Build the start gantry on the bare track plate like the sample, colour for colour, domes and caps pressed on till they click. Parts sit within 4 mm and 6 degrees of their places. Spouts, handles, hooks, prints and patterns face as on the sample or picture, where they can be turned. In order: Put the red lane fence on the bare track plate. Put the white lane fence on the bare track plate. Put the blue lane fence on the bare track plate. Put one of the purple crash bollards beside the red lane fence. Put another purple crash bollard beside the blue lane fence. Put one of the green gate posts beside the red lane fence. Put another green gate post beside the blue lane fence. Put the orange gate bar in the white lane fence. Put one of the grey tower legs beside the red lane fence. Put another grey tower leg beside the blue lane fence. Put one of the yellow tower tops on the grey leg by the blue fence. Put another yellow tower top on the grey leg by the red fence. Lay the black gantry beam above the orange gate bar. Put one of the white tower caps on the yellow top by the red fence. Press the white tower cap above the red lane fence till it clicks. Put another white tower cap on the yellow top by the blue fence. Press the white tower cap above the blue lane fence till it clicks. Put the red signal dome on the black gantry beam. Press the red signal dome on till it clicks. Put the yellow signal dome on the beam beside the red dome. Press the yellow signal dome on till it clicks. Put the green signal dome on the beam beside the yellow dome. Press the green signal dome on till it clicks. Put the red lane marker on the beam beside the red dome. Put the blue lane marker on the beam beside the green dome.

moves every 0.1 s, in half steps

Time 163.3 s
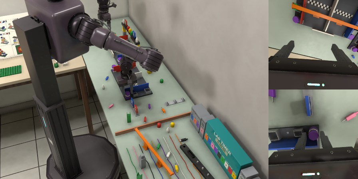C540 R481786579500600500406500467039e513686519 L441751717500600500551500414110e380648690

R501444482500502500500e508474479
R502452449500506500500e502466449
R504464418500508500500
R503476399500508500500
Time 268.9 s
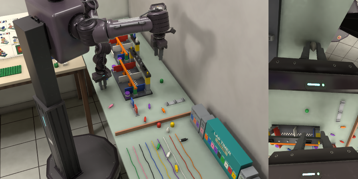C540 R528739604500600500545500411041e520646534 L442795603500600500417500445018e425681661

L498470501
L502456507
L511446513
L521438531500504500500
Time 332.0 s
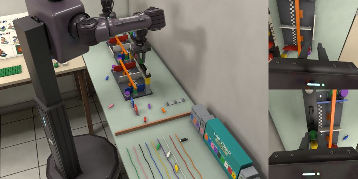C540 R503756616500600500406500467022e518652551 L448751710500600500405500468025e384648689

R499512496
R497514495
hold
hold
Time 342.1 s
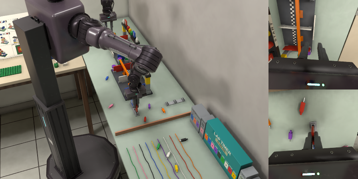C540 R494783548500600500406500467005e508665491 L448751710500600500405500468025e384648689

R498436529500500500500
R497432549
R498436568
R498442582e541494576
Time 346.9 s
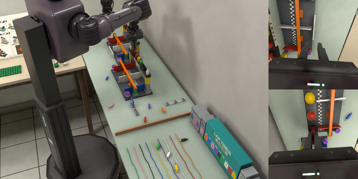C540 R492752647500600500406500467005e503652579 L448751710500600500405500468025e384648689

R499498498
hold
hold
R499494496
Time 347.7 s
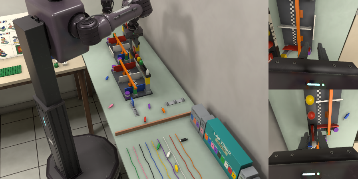C540 R492746646500600500406500467026e504648577 L448751710500600500405500468025e384648689

R499470437
R497490414
R496506401
R495518397e534502430
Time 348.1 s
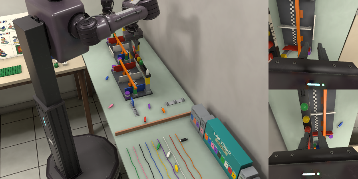C540 R492743629500600500406500467026e513645563 L448751710500600500405500468025e384648689

R495526399
R494528401
R494532401
R496536401500502500500
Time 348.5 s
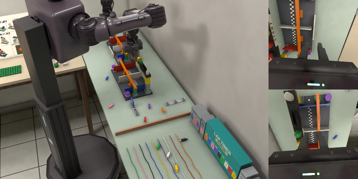C540 R490749607500600500406500467026e519648546 L448751710500600500405500468025e384648689

R498538402
R495538403e507514429
R495540405e503516428
R494544409
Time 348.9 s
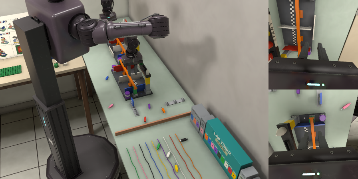C540 R490758586500600501405500468026e520652529 L448751710500600500405500468025e384649689

R495548414e495538422
R496550418e485550417
R496550431e482546429
R496548445e483534448
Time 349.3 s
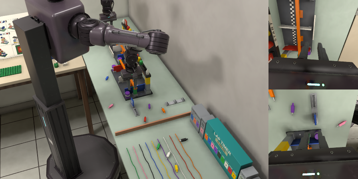C540 R489769568500600500405500468026e518661511 L448751710500600500405500468025e384648689

R498546462e487530465
R498542477
R499534489
R499526498
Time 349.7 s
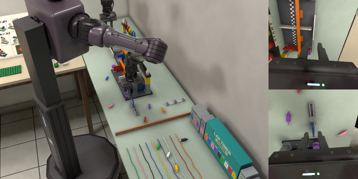C540 R489779562500600500405500468026e516666506 L448751710500600500405500468025e384648689

R498512499
hold
hold
hold
hold
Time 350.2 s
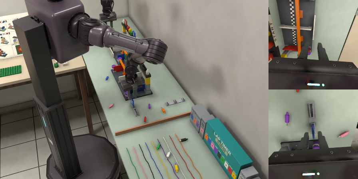C540 R489781562500600500405500468026e516667507 L448751710500600500405500468025e384648689

R498500501
R497500503
hold
hold
hold
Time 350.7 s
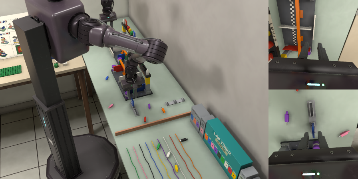C540 R489781563500600500405500468026e516667508 L448751710500600500405500468025e384648689

R499510498
R501520498
R501526498
R501528498
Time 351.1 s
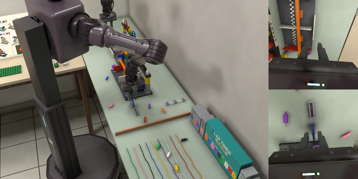C540 R489785562500600500405500468026e516669509 L448751710500600500405500468025e384648689

R498524499
R498516499
R499508498
hold
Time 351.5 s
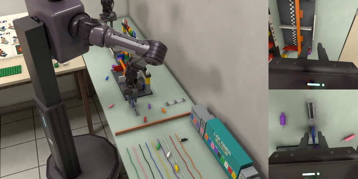C540 R489789562500600500405500468026e516671510 L448751710500600500405500468025e384648689

hold
hold
R498500499500500500474
hold
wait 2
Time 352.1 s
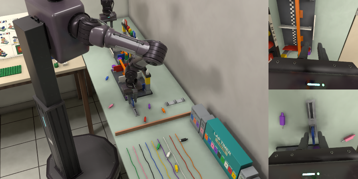C540 R489789562500600500405500468024e516671510 L448751710500600500405500468025e384648689

hold
hold
hold
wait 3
R499484498
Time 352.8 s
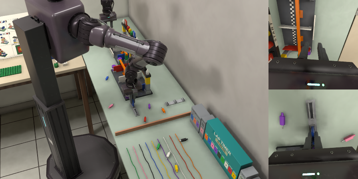C540 R489789562500600500405500468005e516671510 L448751710500600500405500468025e384648689

R500468500
R501452502
R502440507
R509426519e508464502
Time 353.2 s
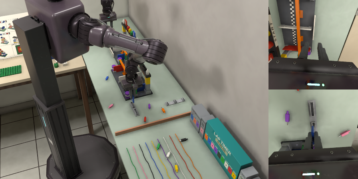C540 R489779563500600500405500468005e516667507 L448751710500600500405500468025e384648689

R515418535
R522416550
R525418561
R528422566
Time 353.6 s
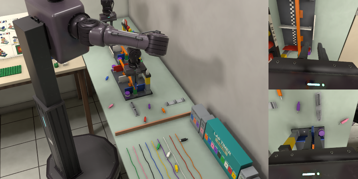C540 R494761574500600500405500468005e518659511 L448751710500600500405500468025e384648689

R531426569
R532432573500498500500e510464561 Le506504500
R531440575e508450571
R532456573e504460568
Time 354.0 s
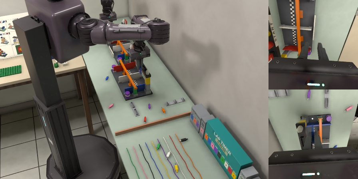C540 R501746590500600500406500467005e520651524 L448751710500600500405500468025e384649689

R528474566e499470564
R521500551e497478557
R517520536e497496547
R509526519
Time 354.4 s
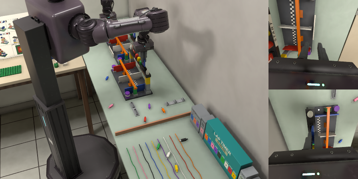C540 R507745603500600500406500467005e520646536 L448751710500600500405500468025e384649689

R503524505
R501514498
hold
hold
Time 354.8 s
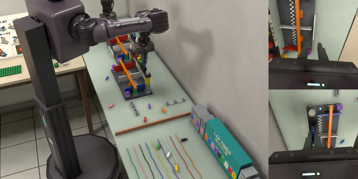C540 R507748604500600500406500467005e520648537 L448751710500600500405500468025e384649689

hold
R498502499
R498506499
R499508498
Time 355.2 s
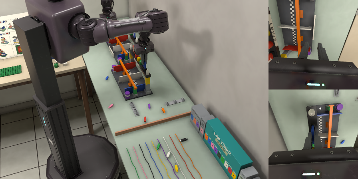C540 R507749604500600500406500467005e520648538 L448751710500600500405500468025e384649689

R499508498
R499510498
R499510498
R497510497
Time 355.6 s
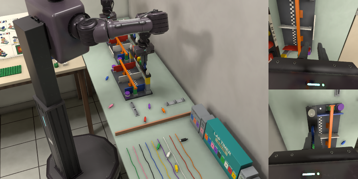C540 R507751604500600500406500467005e520650538 L448751710500600500405500468025e384649689

R497508497
hold
hold
R499512498499500502500
